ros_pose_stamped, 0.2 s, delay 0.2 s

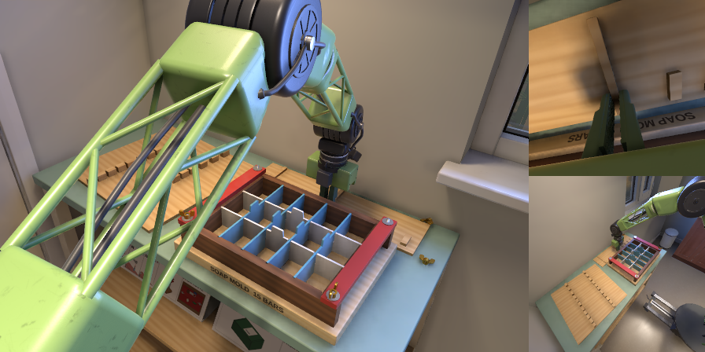R 1057 -11 6, 0 0 -100, -15 -99 0, 10. Base. Camera 257 -230 632, 75 37 -55, 46 -89 3
pose: {position: {x: 1.0572, y: -0.0108, z: 0.0062}, orientation: {x: 0.997, y: -0.076, z: 0.000, w: 0.001}}
gripper: {position: 0.0095}
base: {forward: 0.0000, left: 0.0000, turn_left: 0.000}

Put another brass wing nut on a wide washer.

pose: {position: {x: 1.0433, y: -0.0088, z: 0.0061}, orientation: {x: 0.997, y: -0.076, z: 0.000, w: 0.001}}
gripper: {position: 0.0000}
base: {forward: -0.0001, left: 0.0000, turn_left: 0.000}
